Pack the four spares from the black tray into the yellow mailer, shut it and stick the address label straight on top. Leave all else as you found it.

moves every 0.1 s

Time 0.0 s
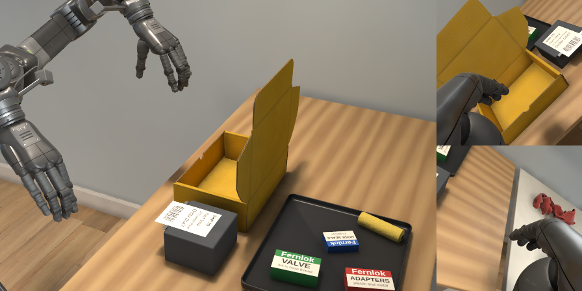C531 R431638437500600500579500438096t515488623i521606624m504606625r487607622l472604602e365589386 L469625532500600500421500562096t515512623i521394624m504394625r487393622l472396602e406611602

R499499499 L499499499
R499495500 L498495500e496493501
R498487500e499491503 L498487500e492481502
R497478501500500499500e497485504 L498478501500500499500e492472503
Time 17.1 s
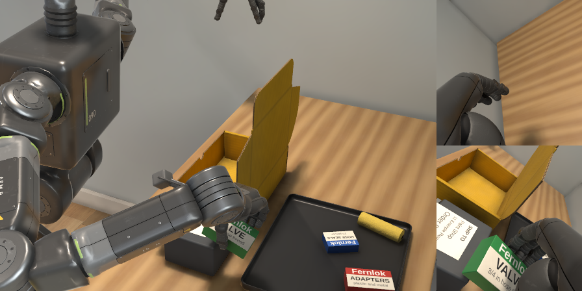C531 R508658440498598521545482588047t515513624i521575626m504575625r487574621l472571609e433633384 L518614614500600500402500521096t515512623i521394624m504394625r487393622l472396602e428593649

R452495515507504506500e457481489
R456497528497502498500
R466498542490500493500
R482501553487498491500
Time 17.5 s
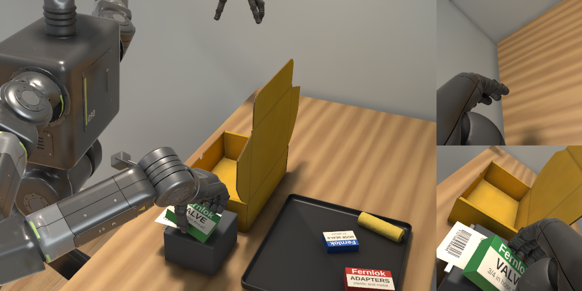C531 R492657452502599516547485587047t515513624i521575626m504575625r487574621l472571609e419626380 L518613615500600500402500521096t515512623i521394624m504394625r487393622l472396602e428593649

R499501559488498491500
R511501559490499492500
R518501557492500493500
R522502555493499493500
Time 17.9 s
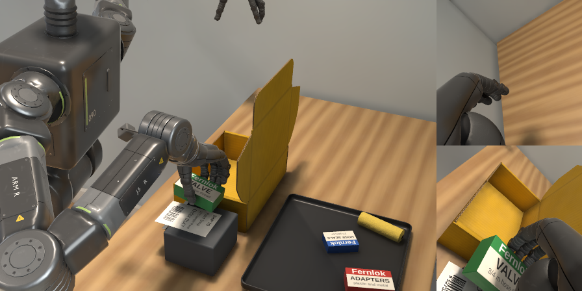C531 R496658475512599502544493589047t515513624i521575626m504575625r487574621l472571609e440635387 L518614615500600500402500521096t515512623i521394624m504394625r487393622l472396602e428593649

R523502554492499493500
R524502552492499493500
R521501546492500494500
R518501538494500494500
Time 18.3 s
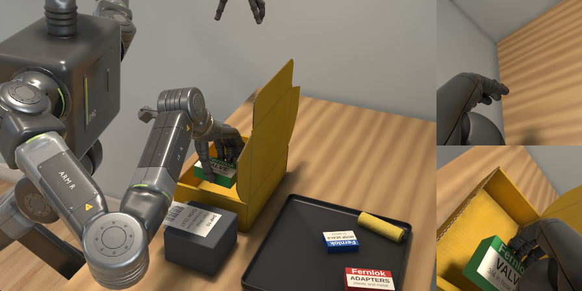C531 R505659495520598491543499590047t515513624i521575626m504575625r487574621l472571609e466640403 L518614615500600500402500521096t515512623i521394624m504394625r487393622l472396602e428593649

R512501526496500495500
hold
R501499501
hold
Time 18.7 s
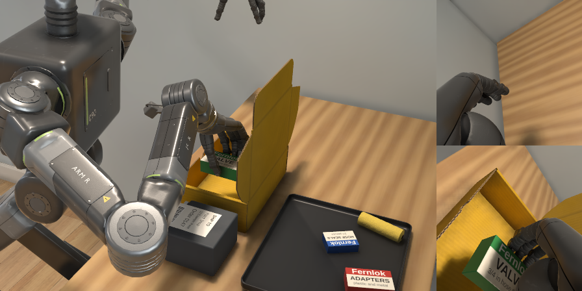C531 R508660499524597489543500590047t515513624i521575626m504575625r487574621l472571609e472640410 L518614615500600500402500521096t515512623i521394624m504394625r487393622l472396602e428593649

hold
R500512500
R500525500
R500536499
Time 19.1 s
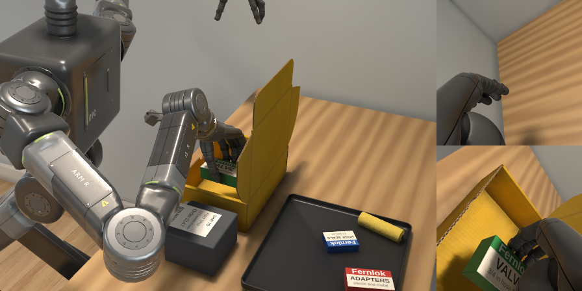C531 R508666500524597489543500590047t515513624i521575626m504575625r487574621l472571609e471642410 L518614615500600500402500521096t515512623i521394624m504394625r487393622l472396602e428593649

R500536498e487516497
R499535498
R499531499
R499525499
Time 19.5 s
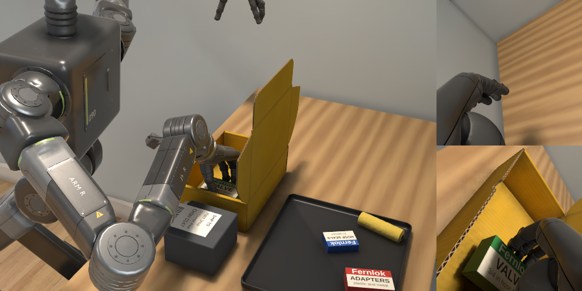C531 R507679499524597489543500590047t515513624i521575626m504575625r487574621l472571609e466649409 L518614615500600500402500521096t515512623i521394624m504394625r487393622l472396602e428593649

R500518499
R500509499500499500500
hold
hold
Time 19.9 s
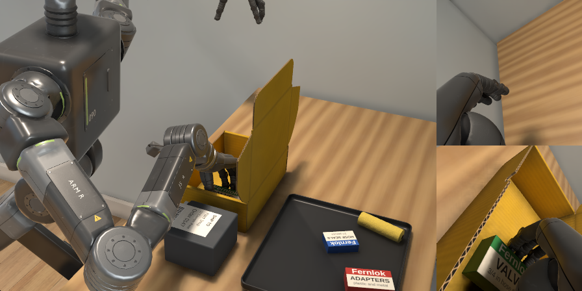C531 R507683499524597489542500591047t515513624i521575626m504575625r487574621l472571609e464651409 L518614615500600500402500521096t515512623i521394624m504394625r487393622l472396602e428593649

hold
hold
hold
R501499499
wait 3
Rt499508499i500496499m500497499r500499500
Rt499500500i500499500m500499500r500499500
Rt500499500i500501500m500501500r500501500l500501500
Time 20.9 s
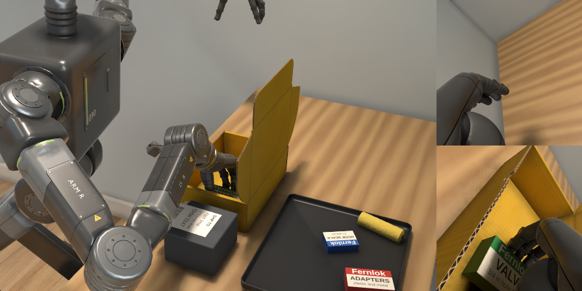C531 R508683499524597489542500591049t515511624i521575625m504575625r487574621l472571609e464651409 L518614615500600500402500521096t515512623i521394624m504394625r487393622l472396602e428593649

Rt500499500i500502500m500502500r500502500l500502500
Rt500499500i500503500m500503500r500503500l500503500
Rt500498500i500503500m500503500r500503500l500504500
Rt500494500i500509500m500509500r500510500l501509500
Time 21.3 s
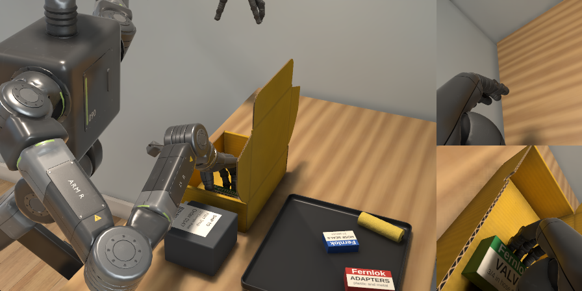C531 R508683499524597489542500591054t515509624i521579626m504578625r487578621l472575609e464651409 L518614615500600500402500521096t515512623i521394624m504394625r487393622l472396602e428593649

Rt500496500l500514500
Rt500499500
hold
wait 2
R500492499
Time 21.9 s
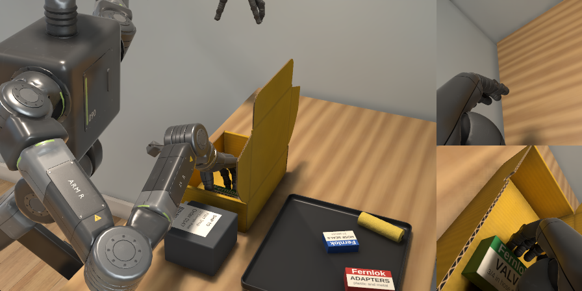C531 R508683499524597489542500591064t515507624i521586626m504586625r487586621l472588609e464651409 L518614615500600500402500521096t515512623i521394624m504394625r487393622l472396602e428593649

R500479499
R500464499
R500453499
R498448494
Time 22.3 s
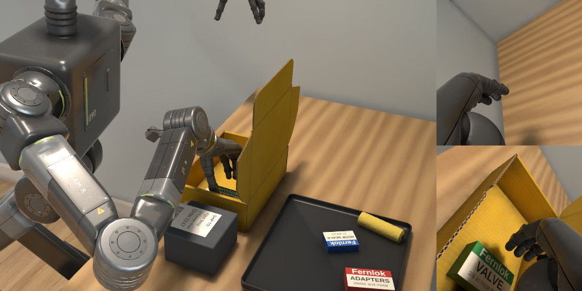C531 R508671499524597489542500591064t515507624i521586626m504586625r487586621l472588609e468645409 L518614615500600500402500521096t515512623i521394624m504394625r487393622l472396602e428593649

R494448486502501502500
R487459472504501504500
R481476458507501506500
R477492448509501507500
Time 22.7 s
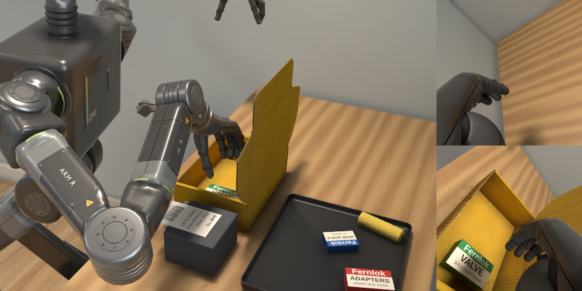C531 R503655490520598494543497590064t515507624i521586626m504586625r487586621l472588609e464637401 L518614615500600500402500521096t515512623i521394624m504394625r487393622l472396602e428593649

R476501444510501508500
R477504444509501508500
R479505445508500507500
R485504444509500507500
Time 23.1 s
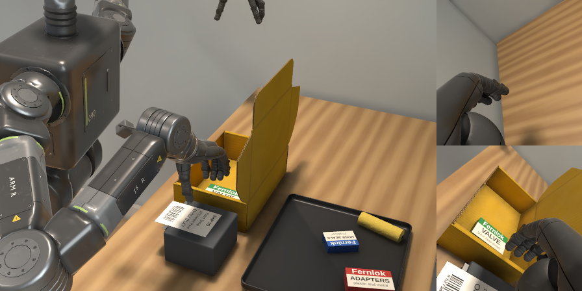C531 R494656469510599506544490589064t515507624i521586626m504586625r487586621l472588609e436633385 L518614615500600500402500521096t515512623i521394624m504394625r487393622l472396602e428593649

R492504441510501508500
R506503442512502510500
R522503448513501511500
R538503463510498508500e525514505
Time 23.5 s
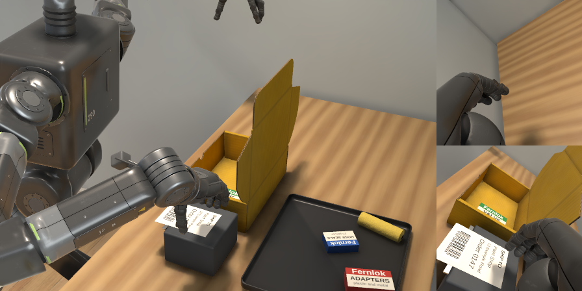C531 R495657447498598521548482586064t515507624i521586626m504586625r487586621l472588609e419627381 L517613615500600500402500521096t515512623i521394624m504394625r487393622l472396602e427593649

R547503481503493501500e545520510
R552503497497489495500e557520516
R555504508494487492500e561517521
R556505514493487491500
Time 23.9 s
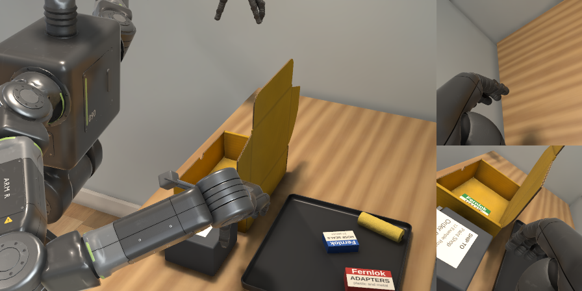C531 R514658444498598522536480591064t515507624i521586626m504586625r487586621l472588609e439635386 L518613614500600500402500521096t515512623i521394624m504394625r487393622l472396602e427593649

R555505517493489491500
R554505519493489491500
R554505521492488490500
R554505522492487490500
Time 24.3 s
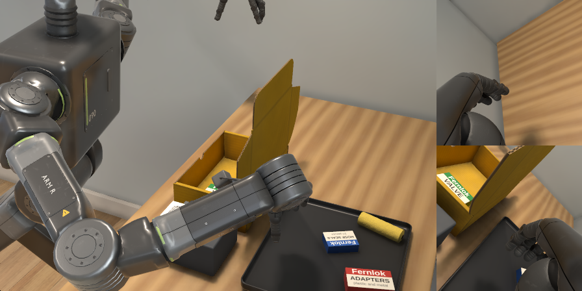C531 R536661451507599513519486597064t515507624i521586626m504586625r487586621l472588609e461637399 L518614615500600500402500521096t515512623i521394624m504394625r487393622l472396602e428593649

R553505521492487489500
R552505521493487489500
R549505519493488490500
R545504518494489491500
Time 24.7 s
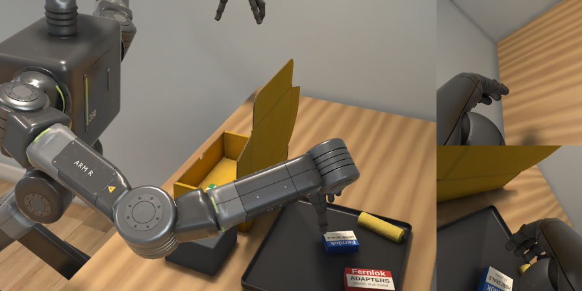C531 R557663459518598506500494600064t515507624i521586626m504586625r487586621l472588609e479633416 L518614615500600500402500521096t515512623i521394624m504394625r487393622l472396602e428593649

R537503514494491492500
R525502509496493494500
R512500503
hold
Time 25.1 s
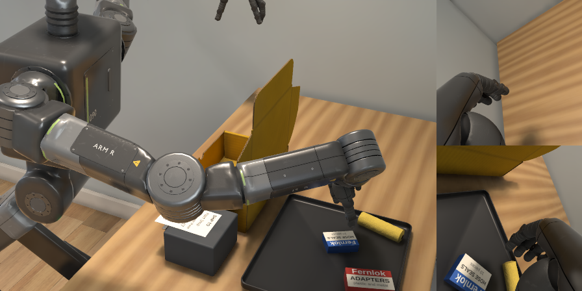C531 R568665464525597503489500599064t515507624i521586626m504586625r487586621l472588609e488627428 L518614615500600500402500521096t515512623i521394624m504394625r487393622l472396602e428593649

hold
hold
hold
hold
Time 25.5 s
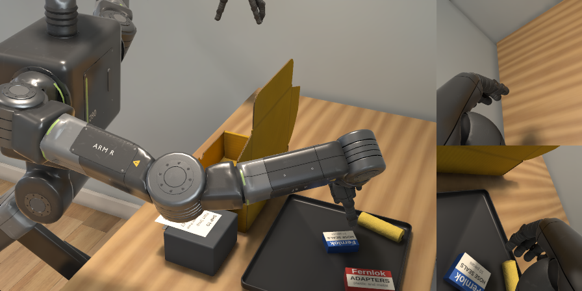C531 R568664464525597503489500599064t515507624i521586626m504586625r487586621l472588609e488627428 L518614615500600500402500521096t515512623i521394624m504394625r487393622l472396602e428593649

hold
R498499500
hold
hold
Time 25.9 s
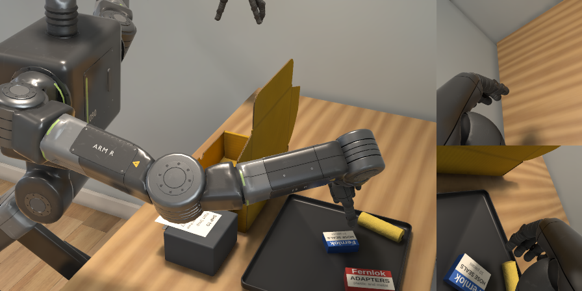C531 R568664464525597503489500599064t515507624i521586626m504586625r487586621l472588609e488627428 L518614615500600500402500521096t515512623i521394624m504394625r487393622l472396602e428593649

hold
R499514499t500499500i500502500m500502500r500502500l500502500
R499528499e497511500
R499539499
R500536498500501499500
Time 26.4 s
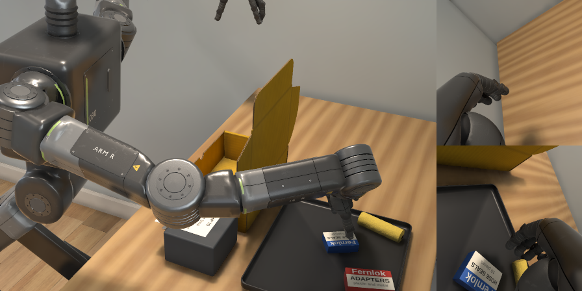C531 R568673464525597503489500599066t515506624i521588626m504587625r487588621l472590609e487631428 L518614615500600500402500521096t515512623i521394624m504394625r487393622l472396602e428593649

R500530499
R499521499
R499511500
hold
